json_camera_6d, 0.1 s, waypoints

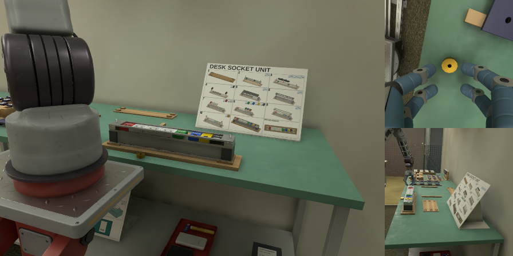R -520 0 888, 3 95 30, -3 -30 95, 36, tips 18 -26 146, 18 26 147, -18 26 146, -18 -26 147. Base. Camera 322, 4 -95 -30
{"arm": {"position": [-0.520, 0.000, 0.888], "rotation": [-0.999, 0.037, -0.021, -0.031, -0.303, 0.953], "gripper": 0.036, "thumb": [0.018, -0.026, 0.146], "index": [0.018, 0.026, 0.147], "middle": [-0.018, 0.026, 0.146], "ring": [-0.018, -0.026, 0.147]}, "base": [0.000, 0.000, 0.000]}

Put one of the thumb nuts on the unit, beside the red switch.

{"arm": {"position": [-0.520, 0.016, 0.893], "rotation": [-0.998, 0.046, -0.047, -0.059, -0.303, 0.951], "gripper": 0.036, "thumb": [0.018, -0.026, 0.146], "index": [0.018, 0.026, 0.146], "middle": [-0.018, 0.026, 0.146], "ring": [-0.018, -0.026, 0.146]}, "base": [0.000, 0.000, 0.000]}
